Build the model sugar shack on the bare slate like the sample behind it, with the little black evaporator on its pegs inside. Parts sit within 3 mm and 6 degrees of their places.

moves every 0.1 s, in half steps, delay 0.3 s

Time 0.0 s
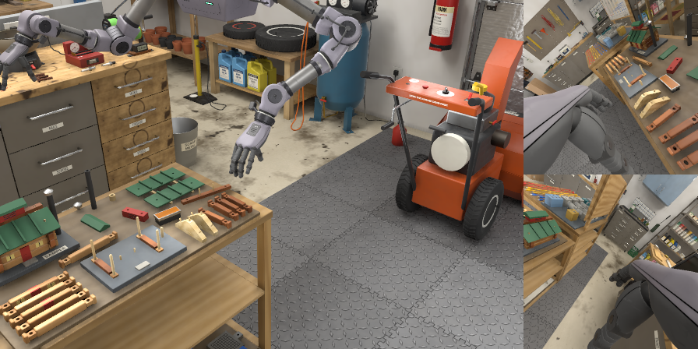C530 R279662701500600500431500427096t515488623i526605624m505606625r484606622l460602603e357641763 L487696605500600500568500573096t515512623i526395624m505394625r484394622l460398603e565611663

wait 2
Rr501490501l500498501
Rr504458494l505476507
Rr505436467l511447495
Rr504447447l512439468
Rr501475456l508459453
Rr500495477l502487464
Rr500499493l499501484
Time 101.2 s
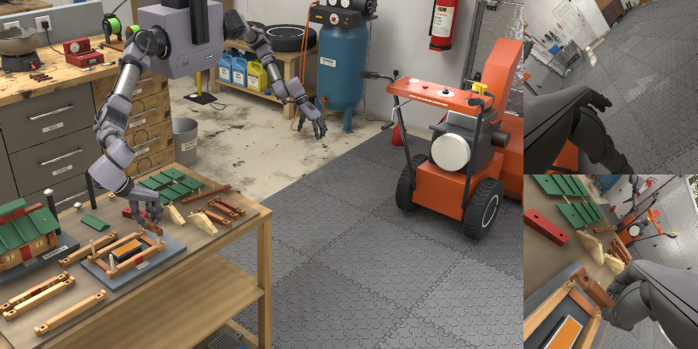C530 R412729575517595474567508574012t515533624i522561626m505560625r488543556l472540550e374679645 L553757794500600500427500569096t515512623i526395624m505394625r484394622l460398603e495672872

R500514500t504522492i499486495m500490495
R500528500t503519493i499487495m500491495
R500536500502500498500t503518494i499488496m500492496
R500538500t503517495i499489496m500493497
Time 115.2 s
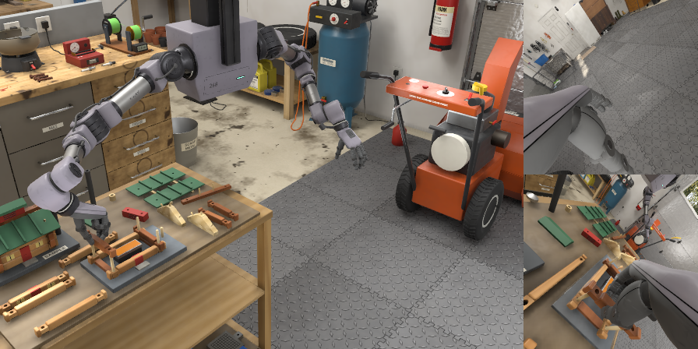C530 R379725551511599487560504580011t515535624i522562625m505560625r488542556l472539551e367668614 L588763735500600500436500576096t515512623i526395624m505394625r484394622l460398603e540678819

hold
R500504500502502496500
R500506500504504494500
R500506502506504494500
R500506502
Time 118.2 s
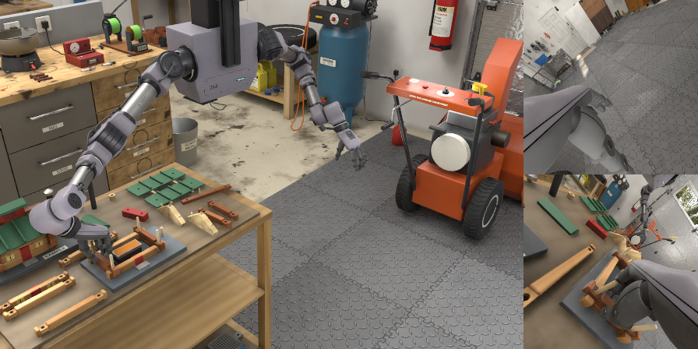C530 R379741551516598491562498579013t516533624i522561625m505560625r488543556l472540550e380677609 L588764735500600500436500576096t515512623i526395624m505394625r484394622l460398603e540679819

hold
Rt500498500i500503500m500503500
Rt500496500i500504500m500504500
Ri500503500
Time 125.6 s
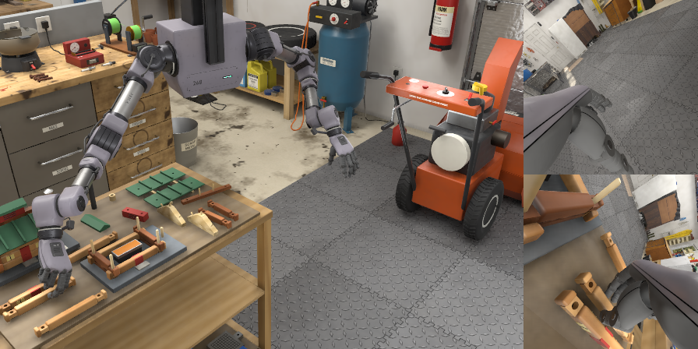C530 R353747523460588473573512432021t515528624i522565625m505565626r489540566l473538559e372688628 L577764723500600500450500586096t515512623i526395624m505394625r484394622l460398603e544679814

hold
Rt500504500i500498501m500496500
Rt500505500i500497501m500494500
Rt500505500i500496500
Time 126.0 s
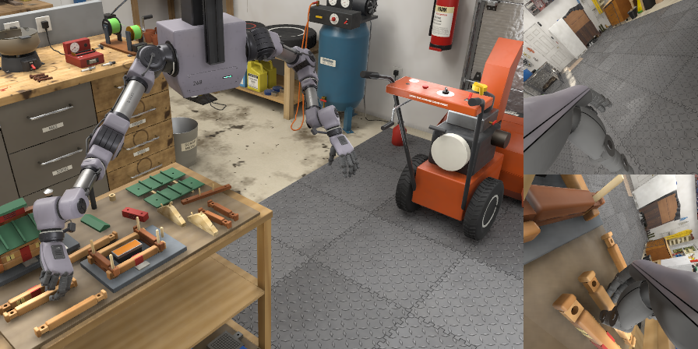C530 R354748522460588473573512432021t515528624i522564625m505565626r489540566l473538559e374687626 L577764723500600500450500586096t515512623i526395624m505394625r484394622l460398603e544679814

Rt500501500m500498500
Rt501514495i499492497m500494496r500500499l500500499
Rt503525490i499488495m500489494r500500497l500500497
R502494502t503528489i499487496m500488494
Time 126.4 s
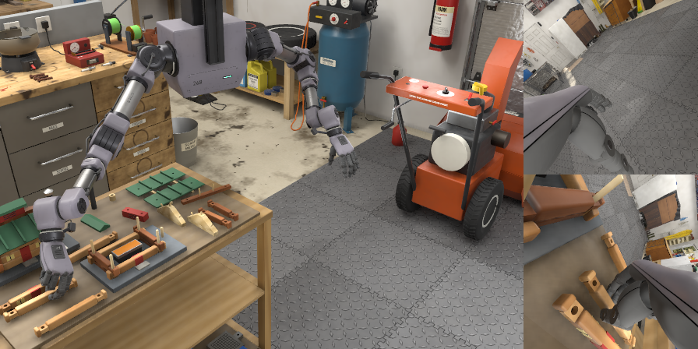C530 R354748522460588473573512432016t515531625i522563626m505561626r489540566l473538559e374687627 L577764723500600500450500586096t515512623i526395624m505394625r484394622l460398603e544679814

R506482504i499487495r500500497
R516470513t503526489i499486495m500487494r500500497l500500498
R531462529500500498500l500500498
R547454547498500496500t504528488i499485494m500486493r500500497l500500498
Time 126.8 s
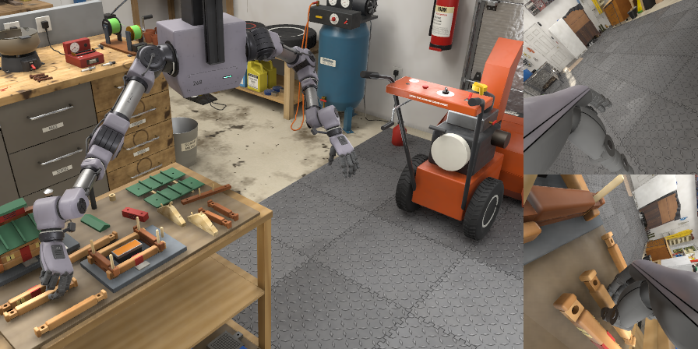C530 R354748523460588473573512432012t515533624i522561625m505560625r489540563l473538557e373687627 L577764723500600500450500586096t515512623i526395624m505394625r484394622l460398603e544679814

R556446558498500496500t505531486i499483494m500484492r500501497l500500498
R558442564498500496500t505535483i498481493m500482491l500501498
R558440568498500496500t506536481i498480492m500481490r500501498l500501498
R556446572498500496500r500501498l500501498
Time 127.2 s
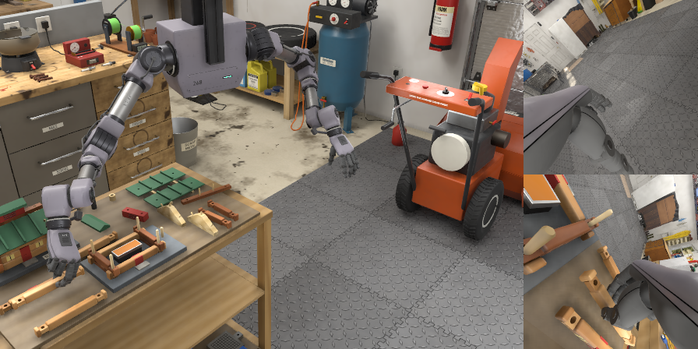C530 R358741527461588473573511432012t515534624i522561625m505560625r489540560l473538555e363694637 L577764723500600500450500586096t515512623i526395624m505394625r484394622l460398603e544679814

R554454576
R553460582500500496500
R553470586498500496500r500501499l500501499
R551482588
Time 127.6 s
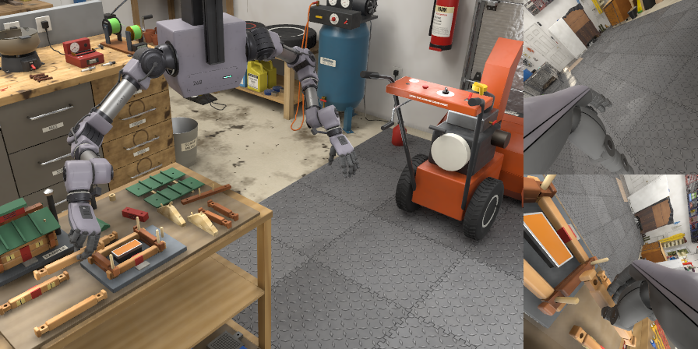C530 R371729541462588471573508432012t515534624i522561625m505560625r488541557l473539553e348692649 L577764723500600500450500586096t515512623i526395624m505394625r484394622l460398603e544679814

R549492585500500496500
R544500575e458390493
R538508561500500498500e480436497
R525512543e496512514
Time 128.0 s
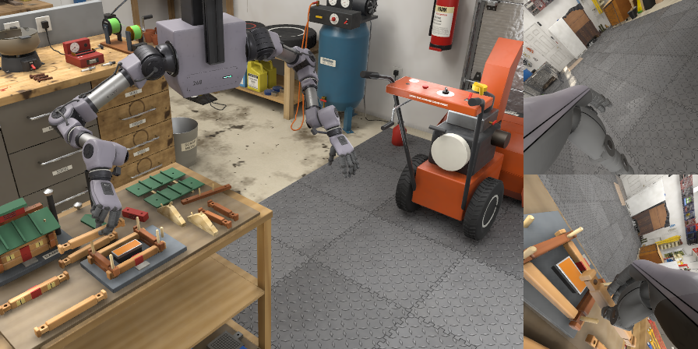C530 R383721561463588469573506432012t515534623i522561625m505560625r488543556l472540551e333678656 L577764723500600500450500586096t515512623i526395624m505394625r484394622l460398603e544679814

R517516529500500498500e509576534
R513514518t505532484i498481492m500483491l500501500e517586535
R506510508t504525489i499485494m500486493l500501499
Rt504525490m500487494
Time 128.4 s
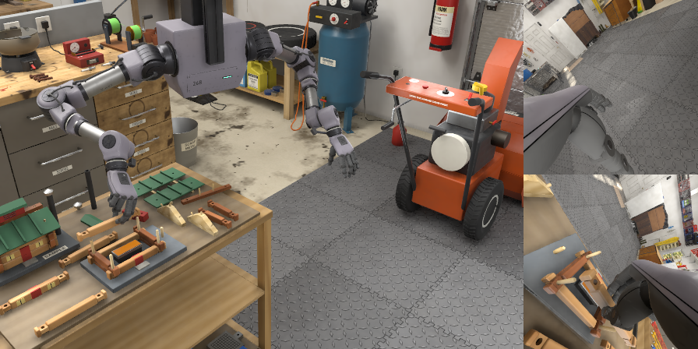C530 R391723574465588468573505431012t515534623i522561625m505560625r488543556l472540551e327667656 L577764723500600500450500586096t515512623i526395624m505394625r484394622l460398603e544679814

R498500498
hold
hold
R500502500500498502500
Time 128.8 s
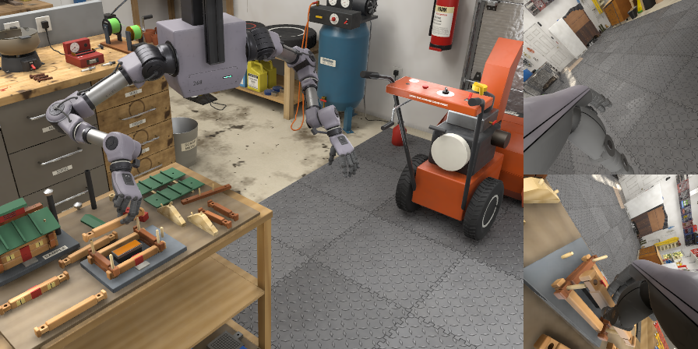C530 R393725577465588468573504432012t515534624i522561625m505560625r488543556l472541550e330679661 L578764723500600500450500586096t515512623i526395624m505394625r484394622l460398603e544679814

R498504500502494502500
R498506500502492502500
R498504500500492502500
R500506500500496502500
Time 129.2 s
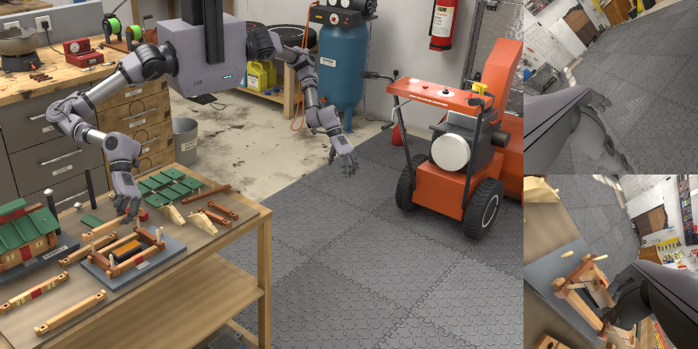C530 R393725577465588468573504432012t515533624i522561625m505560625r488543556l472541550e330679661 L577764723500600500450500586096t515512623i526395624m505394625r484394622l460398603e544679814

R500508500
R502510502
R500508500
R500508500
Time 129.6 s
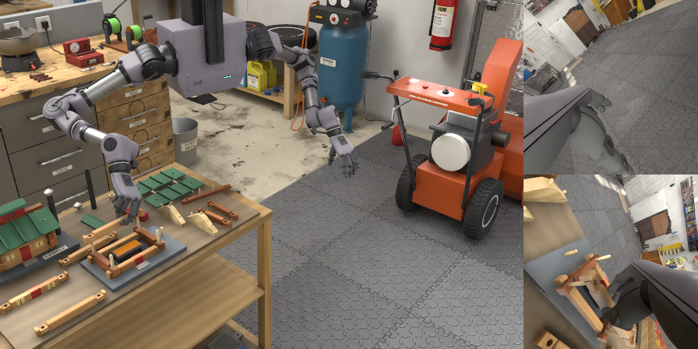C530 R392726576465588467576506436012t515533624i522561625m505560625r488543556l472541550e329676661 L577764723500600500450500586096t515512623i526395624m505394625r484394622l460398603e544679814

R500506498
R500506500
hold
hold
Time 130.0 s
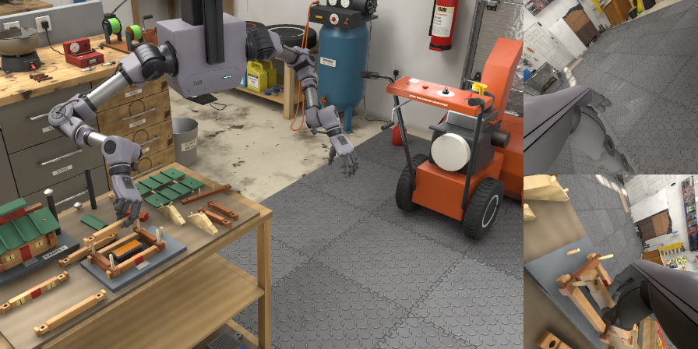C530 R393728577465588467576506436012t515533624i522561625m505560625r488543556l472541550e331682663 L577764723500600500450500586096t515512623i526395624m505394625r484394622l460398603e544679814

hold
R500516500t504523491i499488496m500489495l500500501
R500532500500502502500t503521492i499489496m500490495
R502538502t503520493m500490496
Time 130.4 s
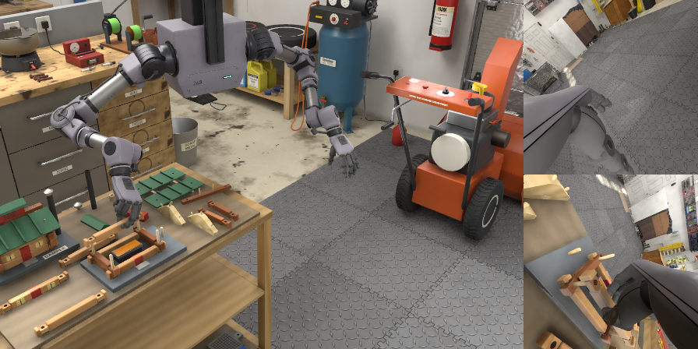C530 R393729576465588467576506436012t515533624i522561625m505560625r488543556l472541550e332684664 L577764723500600500450500586096t515512623i526395624m505394625r484394622l460398603e544679814

R502536504t503519493i499489496m500491496
R500526502t503517495i499490497m500492497
R500518502t503519493m500491496
R500512502t503517495i499491497m500492497
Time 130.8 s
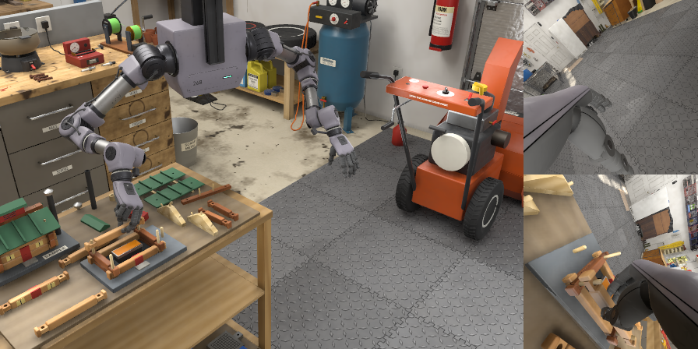C530 R393734577464588468576507435013t515533624i522561625m505560625r488543556l472541551e337695668 L578764723500600500450500586096t515512623i526395624m505394625r484394622l460398603e544679814

R500510502t502513496i499493497m500494497
Rt501504499i500498499m500498499
Rt500499500i500501500m500501500
R498504502502500500500
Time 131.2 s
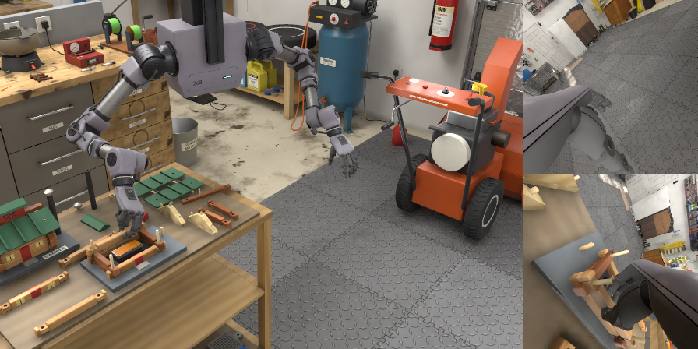C530 R393738577464587467576507435013t515533624i522561625m505560625r488543556l472541551e341699670 L577764723500600500450500586096t515512623i526395624m505394625r484394622l460398603e544679814

Rt500499500i500501500m500501500
Ri500501500m500501500
Rt500497500i500503500m500503500
R500500500t500496500i500504500m500504500
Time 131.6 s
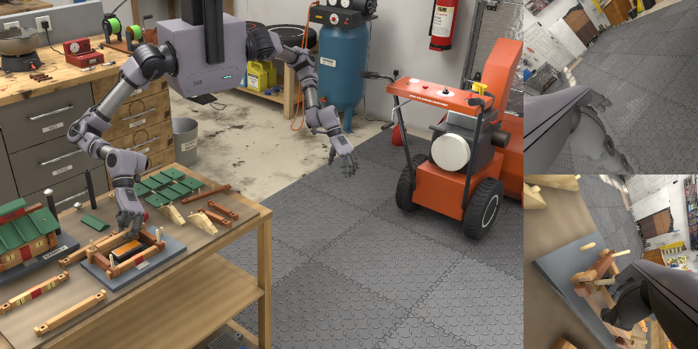C530 R393739577464588468576507435016t515531624i522563625m505562625r488543556l472541551e341700671 L577764723500600500450500586096t515512623i526395624m505394625r484394622l460398603e544679814

hold
Ri500501500r500499503l500499503
R500496500r500498506l500499504
R500480500r500497507l500499504
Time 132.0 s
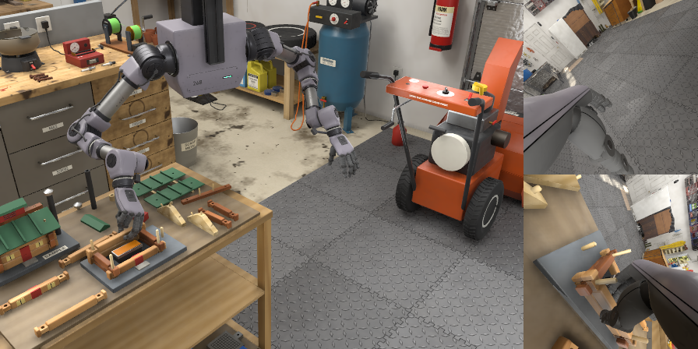C530 R393739577464588468576508435021t515529624i522566625m505565625r488543556l472541551e341700671 L577764723500600500450500586096t515512623i526395624m505394625r484394622l460398603e544679814

R500466500r500498506l500499504
R496460494r500500505l500499504
R489464484r500500503l500499503
R477464467l500499502
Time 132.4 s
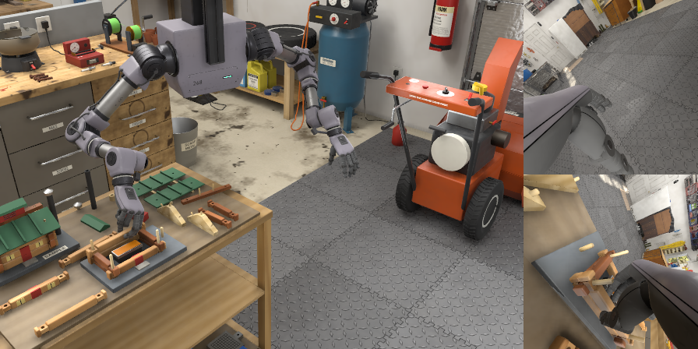C530 R393738577464588468576508435025t515527624i522567625m505566625r489541561l472540555e340698670 L578764723500600500450500586096t515512623i526395624m505394625r484394622l460398603e544679814

R464464449t500501500i500498500m500498500r500500501
R450464434t501503499m500498499
R440470426t501508498i500496499m500496498r500500498l500500499
R434484426t501500500i500499500m500499500r500500501l500500501
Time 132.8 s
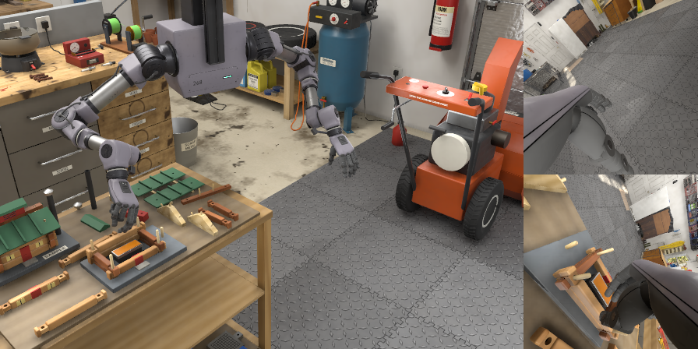C530 R389729572464588468576508435025t515527624i522567625m505567625r489540566l473538559e333685663 L578764723500600500450500586096t515512623i526395624m505394625r484394622l460398603e544679814

R430498428500502502500t500503500i500498500m500498500r500500499l500499500
R426516432502504502500t500505499i500497499m500497499r500501498l500500498
R426532438504506504500t499498501i500501500m500501500r500500501l500500501
R428540438r500500501l500500501
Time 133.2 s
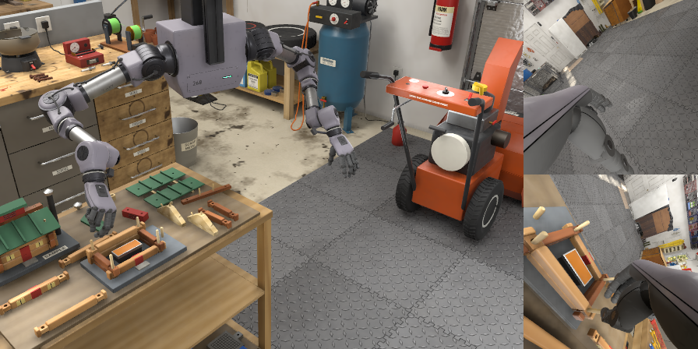C530 R376724557464588468575508435018t516531623i522564625m505564625r489540565l473538559e329667654 L577764723500600500450500586096t515512623i526395624m505394625r484394622l460398603e544679814

R430542438502504504500
R432540438
R434540438
R446534446500500502500
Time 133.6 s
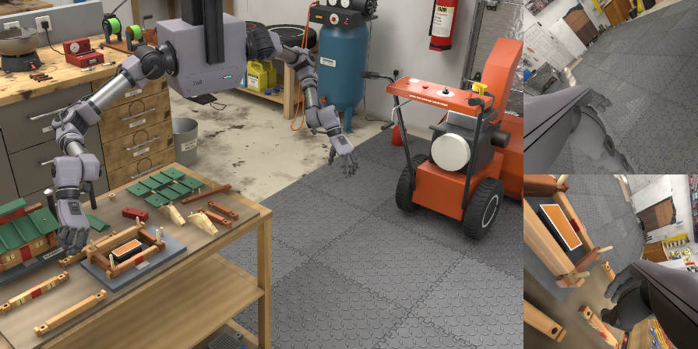C530 R362729545462588472573510433018t515531624i522564625m505563624r489540566l473538559e338682651 L577764723500600500450500586096t515512623i526395624m505394625r484394622l460398603e544679814

R459528453
R473524467
R485522478
R494516490
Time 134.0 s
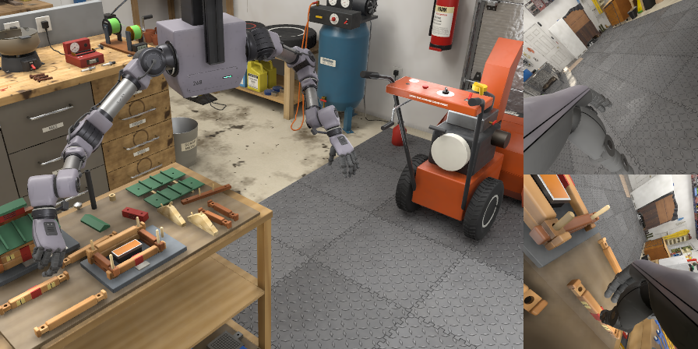C530 R348736532461588473572511432021t515529624i522565625m505564625r489540566l473538560e352688641 L577764723500600500450500586096t515512623i526395624m505394625r484394622l460398603e544679814

R500508498
hold
hold
hold
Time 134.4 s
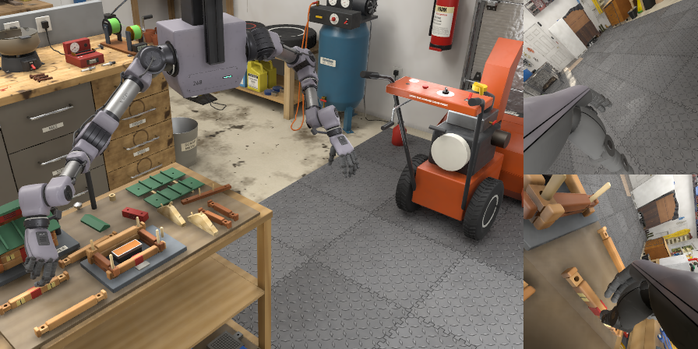C530 R343741527460588473572512432021t515529624i522565625m505564625r489540566l473538560e361687633 L577764723500600500450500586096t515512623i526395624m505394625r484394622l460398603e544679814

R500512500
R500522502502502500500
R502526502
R502522500
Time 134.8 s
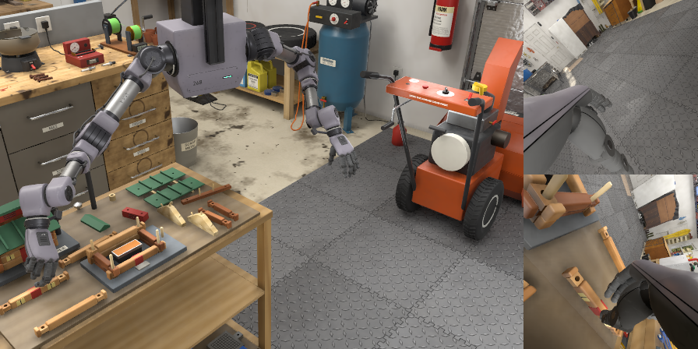C530 R343741527460588473572512432021t515529624i522565625m505564625r489540566l473538560e361687633 L577764723500600500450500586096t515512623i526395624m505394625r484394622l460398603e544679814

R500522500
R500518500
R500510500
hold
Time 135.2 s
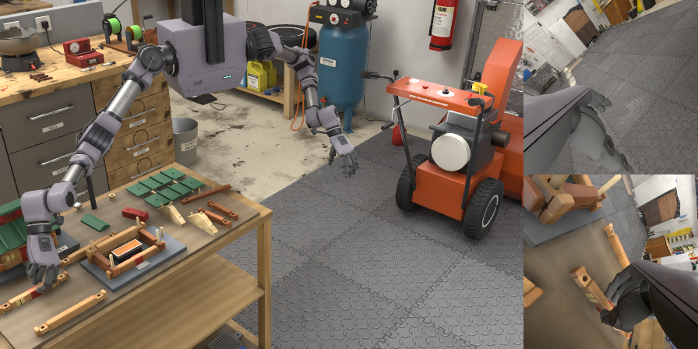C530 R344746527460588474572512431021t515529624i522565625m505564625r489540566l473538560e363688632 L577764723500600500450500586096t515512623i526395624m505394625r484394622l460398603e544679814

hold
Rt500502500i500499500m500499500
Rt500506500i500496500m500496500
hold
Rt500505500i500495500m500496500
Rt501507498i500497499m500498499
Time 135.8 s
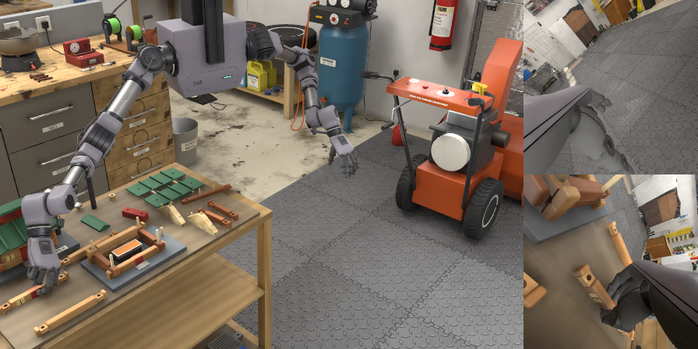C530 R343748527460588474572512431021t515529624i522565625m505564625r489540566l473538560e365688632 L577764723500600500450500586096t515512623i526395624m505394625r484394622l460398603e544679814

R500502500t503521492i499491497m500492496r500500498l500500498
R502500500t505533485i499485494m500486493r500500497
R506486500t505538480i498481492m500483491l500500497
R514472502i498479492m500481491r500500497
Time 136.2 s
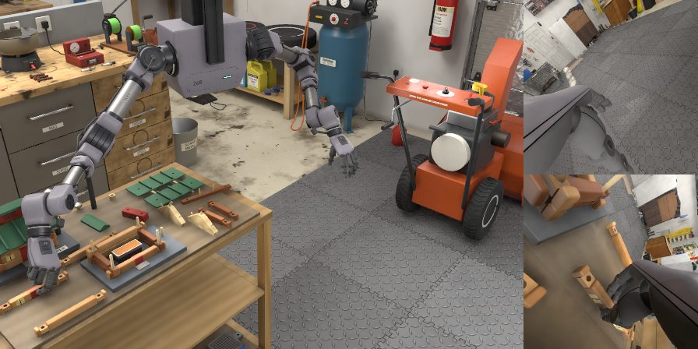C530 R344748527460588474572512431015t514532625i522562626m505562625r489540566l473538560e365688632 L577764723500600500450500586096t515512623i526395624m505394625r484394622l460398603e544679814

R536458505498500500500i498479491r500500497l500500498
R558450510498500498500l500500498
R577448522m500480490r500500497l500500498
R587444531498500496500
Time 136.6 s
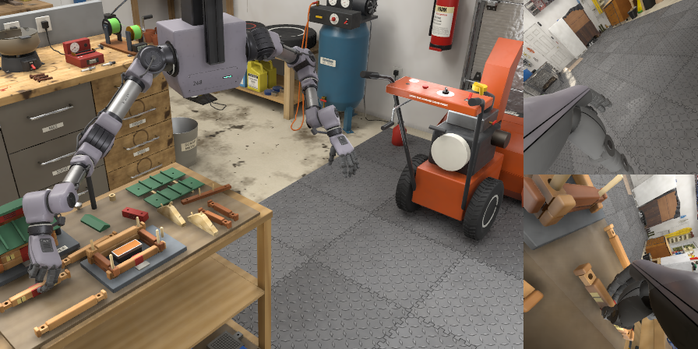C530 R344746527460588474572512431012t514535624i522562625m505562625r489540563l473538557e363689633 L578764723500600500450500586096t515512623i526395624m505394625r484394622l460398603e544679814

R589448543r500501497l500501498
R586452549498500498500
R586458553498500498500
R590462555498500496500r500501499l500501498
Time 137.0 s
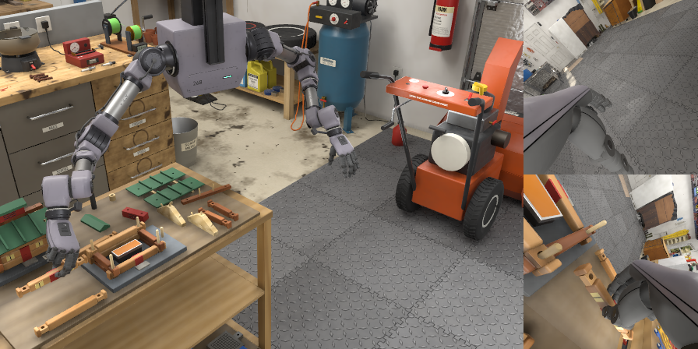C530 R360734532461588472572510431012t514536624i522562625m505562625r489540559l473538555e357693640 L578764723500600500450500586096t515512623i526395624m505394625r484394622l460398603e544679814

R590470555
R594476553500498496500
R592486549498498496500t507535482r500501499l500501499
R589492543
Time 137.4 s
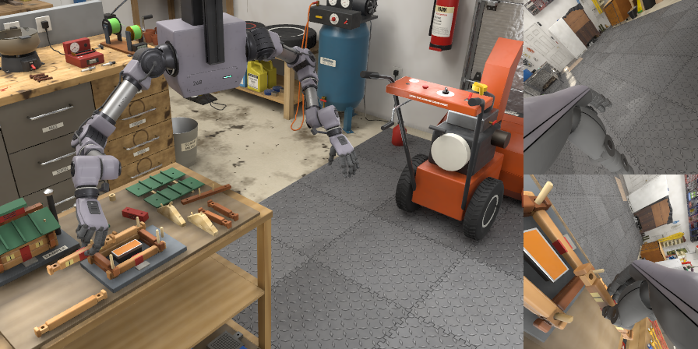C530 R376726541462588471572508431012t514536624i522562625m505562625r488541557l473538553e353696647 L577764723500600500450500586096t515512623i526395624m505394625r484394622l460398603e544679814

R575500532
R563506522500500498500
R544514515
R526518509
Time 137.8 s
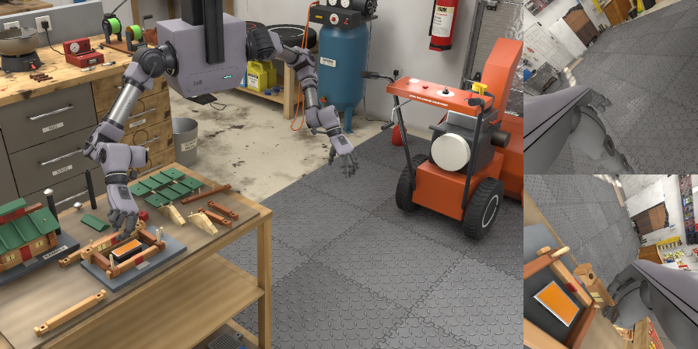C530 R398722553464588469573505431012t514535624i522562625m505562625r488543556l472540551e362705650 L577764723500600500450500586096t515512623i526395624m505394625r484394622l460398603e544679814

R512514504
R504506500
R500502498
hold
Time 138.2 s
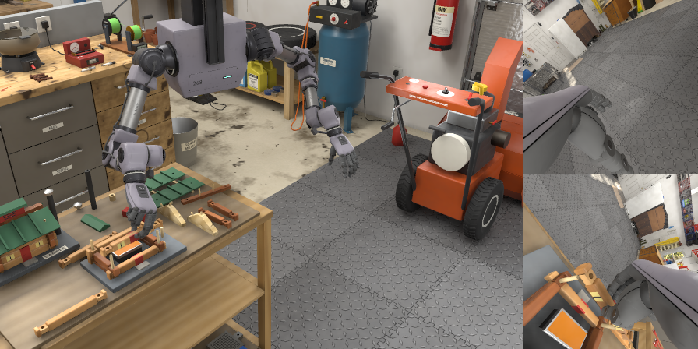C530 R408724557465588469573504431012t515535624i522562625m505562625r488543556l472540551e374713653 L577764723500600500450500586096t515512623i526395624m505394625r484394622l460398603e544679814

hold
hold
R498502502498498500500
R498502502498496500500
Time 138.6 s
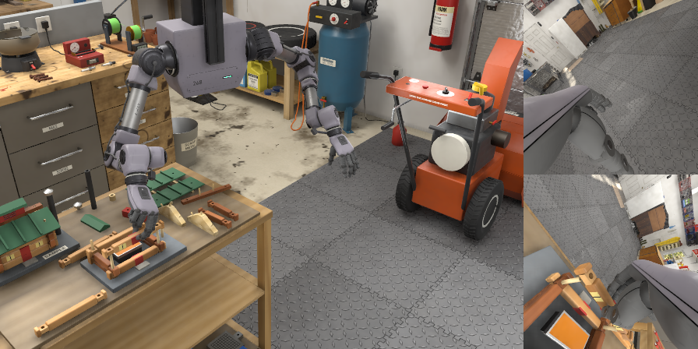C530 R409725557465588469573505431012t515535624i522562625m505562625r488543556l472540551e375713653 L577764723500600500450500586096t515512623i526395624m505394625r484394622l460398603e544679814

R498504504498496500500
R498504502498496500500
R498506502
R500508500
R500508500
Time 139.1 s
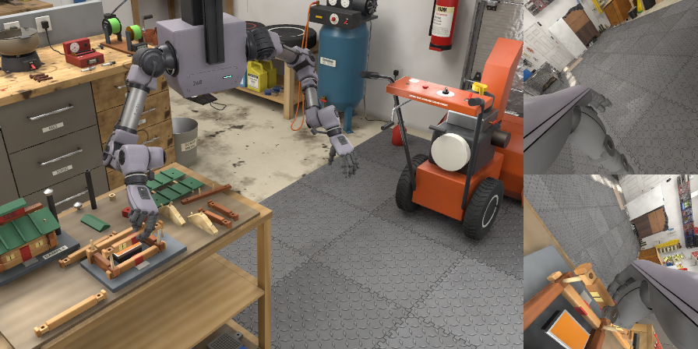C530 R408725557466588467574504433012t515535624i522562625m505562625r488543556l472540551e373713654 L577764723500600500450500586096t515512623i526395624m505394625r484394622l460398603e544679814

R500508500
R500508500
R500506500
R500504500
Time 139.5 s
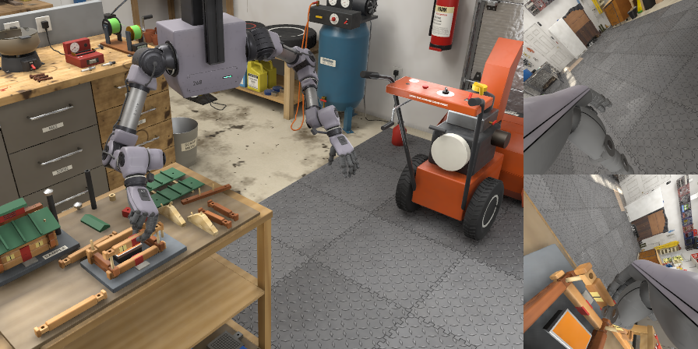C530 R408727557466588466575504434012t515535624i522562625m505562625r488543556l472540551e373713655 L577764723500600500450500586096t515512623i526395624m505394625r484394622l460398603e544679814

R500504500
hold
hold
Rm500480489
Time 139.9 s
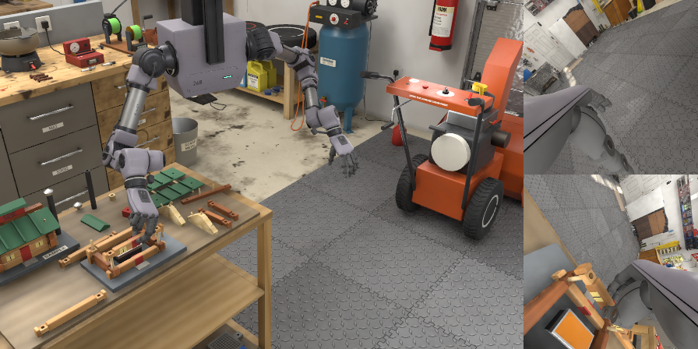C530 R408728557466588466575504434012t515535624i522562625m505562625r488543556l472540551e373714655 L577764723500600500450500586096t515512623i526395624m505394625r484394622l460398603e544679814

hold
R500502500t505532485i498481492m500482490
R502516500t504527488i499483494m500484492
R502530500500500502500t504524490i499485494m500486493
R502536502t504522492i499486495
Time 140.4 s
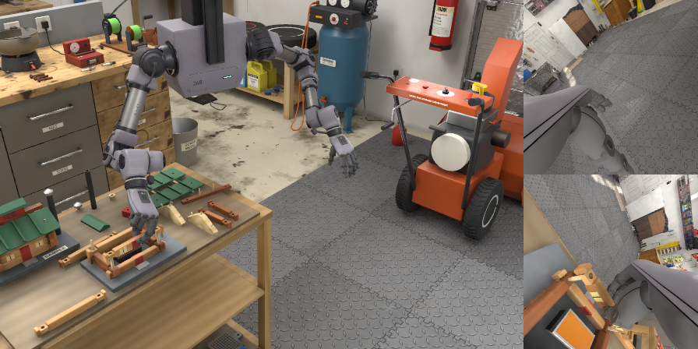C530 R408729557466588466575504434012t515535624i522562625m505562625r488543556l472540551e373714656 L577764723500600500450500586096t515512623i526395624m505394625r484394622l460398603e544679814

R500532502t503520493m500487494
R500524502i499487496m500488495
R500518504i499488496m500489495
R500512502
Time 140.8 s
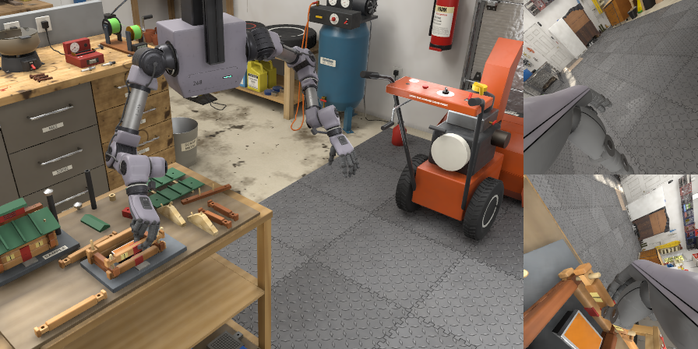C530 R409735557465587466575504434012t515534624i522562625m505561625r488543556l472540551e375715657 L578764723500600500450500586096t515512623i526395624m505394625r484394622l460398603e544679814

R498510502t502516495i499491497m500491496
Rt501505499i500497499m500497499
R500504502t500499500i500501500m500501500
hold
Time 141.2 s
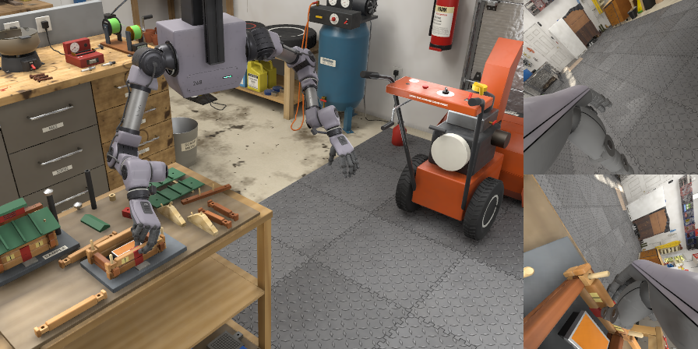C530 R409738557465587466575504434013t515534624i522562625m505561625r488543556l472540551e376717659 L577764723500600500450500586096t515512623i526395624m505394625r484394622l460398603e544679814

Rt500499500i500501500
Rt500499500m500501500
Rt500497500i500503500m500502500
Rt500496500i500504500m500504500
hold
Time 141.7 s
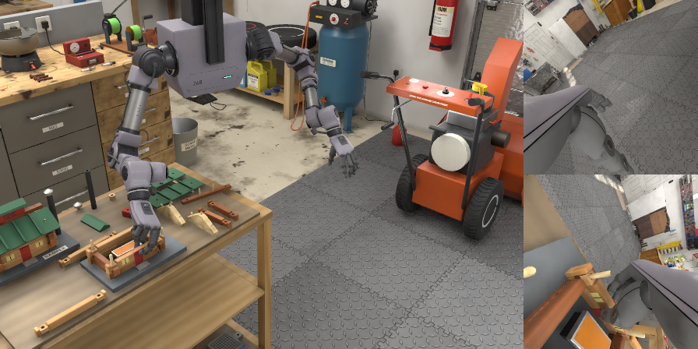C530 R409739558465587466575504434017t514532625i522564626m505563625r488543556l472540551e376717659 L577764723500600500450500586096t515512623i526395624m505394625r484394622l460398603e544679814

Rt500497500i500501500m500502500r500499503l500499503
R500496500i500499500r500498506l500499504
R500482500t501499500m500499500r500497507l500499504
R500466500r500498506l500499505
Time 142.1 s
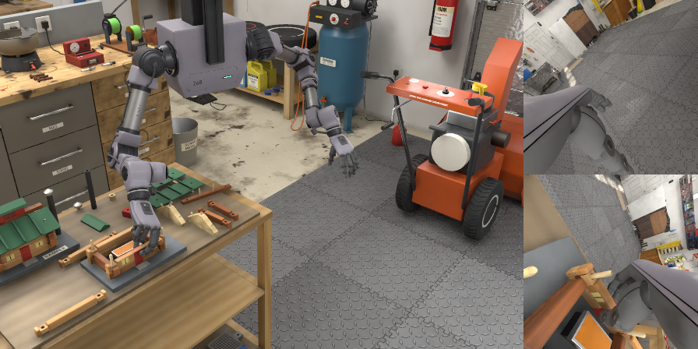C530 R409739558465588466575504434023t514528625i522567626m505566625r488543556l472540551e376717659 L577764723500600500450500586096t515512623i526395624m505394625r484394622l460398603e544679814

R498452500r500499504
R498444500r500500503l500499504
R500450500
R500460498
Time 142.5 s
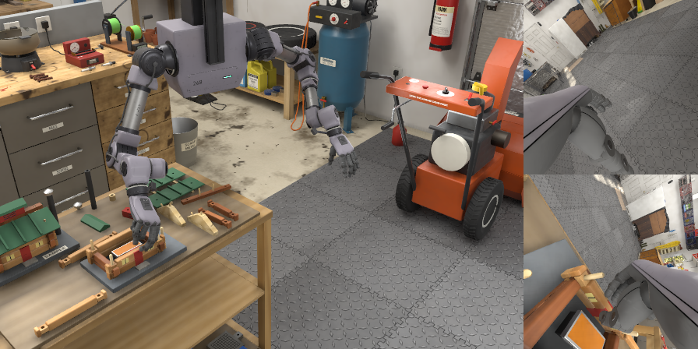C530 R409734558465587466575504434024t515527625i522566626m505566625r489540563l473538557e375716658 L577764723500600500450500586096t515512623i526395624m505394625r484394622l460398603e544679814

R502478500
hold
R500500500
hold
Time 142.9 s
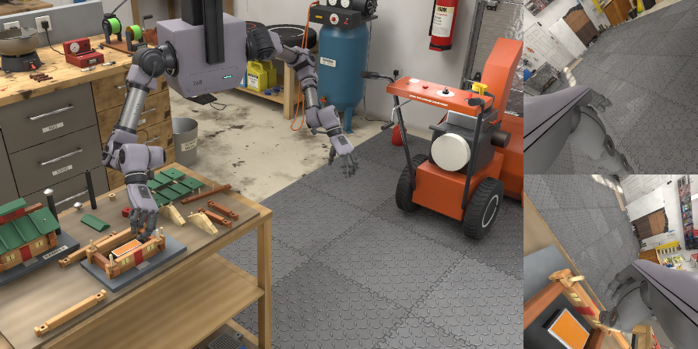C530 R408725558465587466575504434024t515527625i522566626m505566625r489540566l473538559e373713654 L577764723500600500450500586096t515512623i526395624m505394625r484394622l460398603e544679814

hold
hold
L500498500
R500502500e502494504 L500492500e500492500
Re502488508 L500484500e498484500
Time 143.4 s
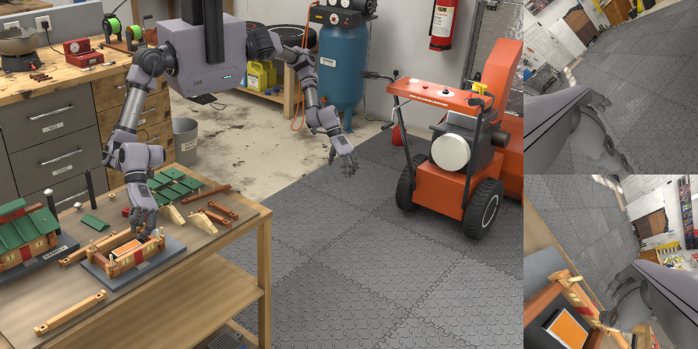C530 R408724558465588466575504434024t515527625i522566626m505566625r489540566l473538559e373713654 L577764723500600500450500586096t515512623i526395624m505394625r484394622l460398603e544679814

Re504482512 L500476500e496476500
Re504478514 L500470500e498470500
Re507474516 L500464500e498466500
Re507472516 L500462500e498462500
